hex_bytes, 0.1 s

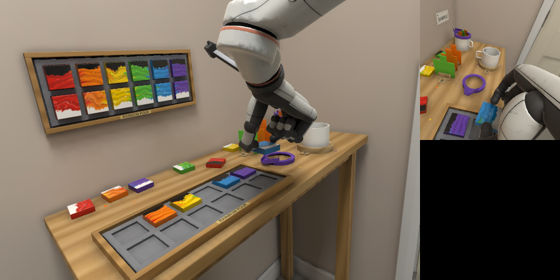R 111 180 566, -21 92 33, 83 -1 55, 26, tips 23 33 155, 24 97 157, 9 64 89, -14 61 79, -31 60 72. Base. Camera 280, -3 26 97, 100 10 0

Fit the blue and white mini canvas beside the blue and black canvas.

7B372789A82780F789EB0800800800800800800800800800800800800800800800800800800
